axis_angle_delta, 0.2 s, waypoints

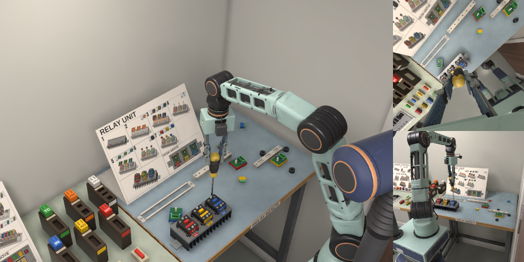R 502 94 281, -3 2 -100, -41 -91 -1, 31. Base. Camera -337 883 1382, 58 -49 -65, -62 -78 4

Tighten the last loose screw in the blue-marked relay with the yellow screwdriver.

position: -0.2 -0.1 0.0; rotation: 0.02 -0.01 1.00 24.5; gripper: 2.2
